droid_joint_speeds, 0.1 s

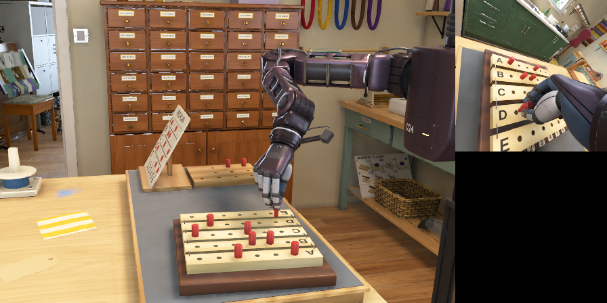R joints 92 34 -105 123 -127 52 -125, 430 21 121, 0 0 -100, 67 74 0, 6, tips 12 29 104, 20 49 105, 5 45 105, -9 36 47, -18 35 43. Torso joints 728. Base. Camera 683 906 480, -16 -95 -27, -99 16 2

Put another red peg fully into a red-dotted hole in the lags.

[0.00, 0.00, 0.00, 0.00, 0.00, 0.00, 0.00, 1.00, 0.000, 0.000, 0.000, 0.000, 0.000, 0.000, 0.000, 0.000, 0.000, 0.000, 0.000, 0.000, 0.000, 0.000, 0.000, 0.000, 0.000, 0.000, 0.00]
